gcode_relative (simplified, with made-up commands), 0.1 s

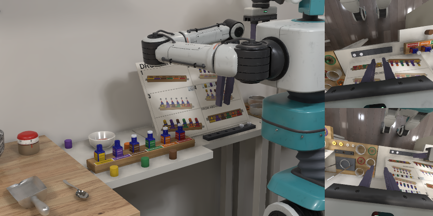R 450 -190 262, 0 0 -100, 0 100 0, 38. L 385 41 117, 14 1 -99, -2 100 1, 26. Base. Camera -768 1040 554, 80 -52 -29, -55 -84 -2

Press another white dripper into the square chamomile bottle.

T2 G91 G1 X0.1 Y-22.1 Z-4.9
